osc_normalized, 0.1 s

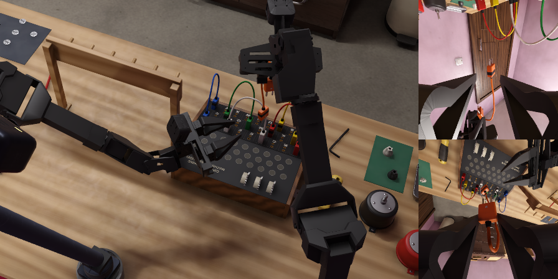R 405 -167 379, 31 24 -92, -57 82 2, 25. L 368 -115 209, 78 -61 13, 61 79 5, 34. Camera -344 -409 1271, 51 25 -82, 50 -87 4

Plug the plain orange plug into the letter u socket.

[0.000, 0.000, 0.000, 0.000, 0.000, 0.000, 0.37, 0.000, 0.000, 0.000, 0.000, 0.000, 0.000, -0.02]
